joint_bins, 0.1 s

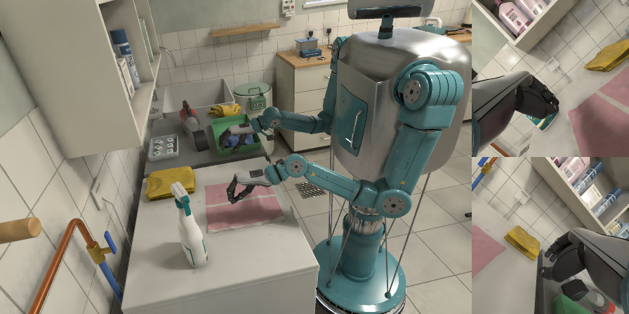R joints 8 1 -13 110 -16 -46 17, 550 -162 957, 54 0 -84, 84 0 54, 24, tips 15 27 125, 21 66 125, 4 66 125. L joints 11 7 -20 110 -20 -49 30, 551 154 956, 54 0 -84, -84 -1 -54, 0, tips 15 -42 124, 22 -52 126, 5 -50 125. Torso joints 376. Base. Camera 548 856 1555, -2 -85 -53, -99 9 -10

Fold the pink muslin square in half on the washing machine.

129 128 128 127 128 128 128 64 128 128 128 128 128 128 128 128 128 129 128 128 127 128 128 128 0 128 128 128 128 128 128 128 128 128 128 132 133 130
